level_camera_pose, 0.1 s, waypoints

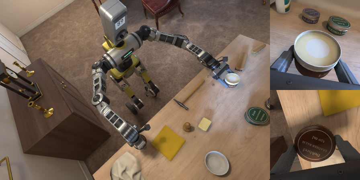R -182 831 155, 0 100 0, 69 0 -73, 83. L 408 866 503, 59 42 -69, -76 -1 -66, 78. Camera 927, -21 84 51, 97 24 0
R455708289500600500569500427083 L602717376559542431424499434078

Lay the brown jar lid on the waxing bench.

R452722287500600500566500425060 L612725377569542442436500423060
